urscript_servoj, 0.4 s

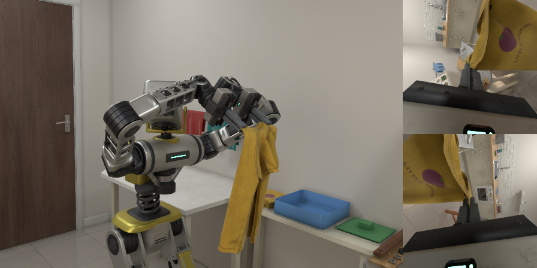R joints 129 27 -77 108 73 -99 -13, 451 -67 510, 86 0 -50, 50 1 86, 4. L joints 125 25 -72 107 70 -102 -14, 450 63 510, 86 0 -51, -51 0 -86, 3. Torso joints 397. Base. Camera 1088 -887 649, -69 71 -16, 71 70 4
servoj([2.2443, 0.4729, -1.3359, 1.8795, 1.2743, -1.7235, -0.2320]) # right
rq_move(247) # right
servoj([2.1800, 0.4422, -1.2594, 1.8696, 1.2253, -1.7885, -0.2452]) # left
rq_move(248) # left
set_torso([0.397])
set_base([0.000, 0.000, 0.0000])

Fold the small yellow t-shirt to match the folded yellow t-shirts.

servoj([2.2500, 0.4741, -1.3309, 1.8861, 1.2790, -1.7296, -0.2261]) # right
rq_move(252) # right
servoj([2.1853, 0.4418, -1.2557, 1.8755, 1.2296, -1.7944, -0.2416]) # left
rq_move(255) # left
set_base([0.055, 0.000, 0.0005])
